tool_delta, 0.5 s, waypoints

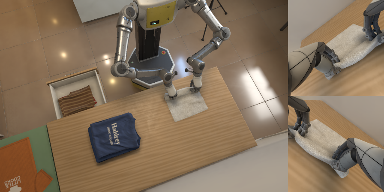R 234 1607 578, 6 99 11, 42 8 -90, 12, tips 16 35 135, 25 64 135, 7 64 135, -11 59 132. L 395 1608 634, -12 99 5, -25 -8 96, 16, tips 16 -34 135, 25 -66 136, 7 -66 136, -12 -66 131. Base. Camera 2459, 0 94 33, 100 0 0

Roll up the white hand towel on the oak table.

R501485498537503503499t500502499i500500500m500500500r500500500 L502516499463503497497t500498500i499501500m500500499 B500500500
